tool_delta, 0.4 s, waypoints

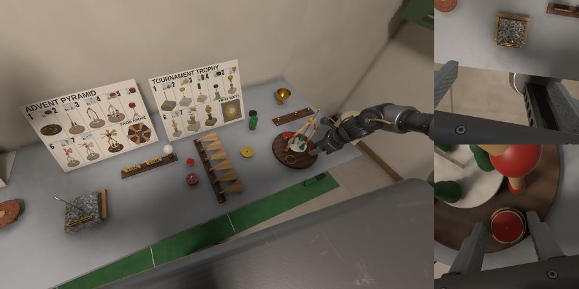R 444 687 466, -27 94 20, 60 0 80, 47. L -528 242 204, 0 100 0, 96 0 30, 110. Base. Head -17 54. Camera 1491, 0 81 58, 100 0 0

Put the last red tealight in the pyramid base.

R516478444499500501503 L500500500 B500500500
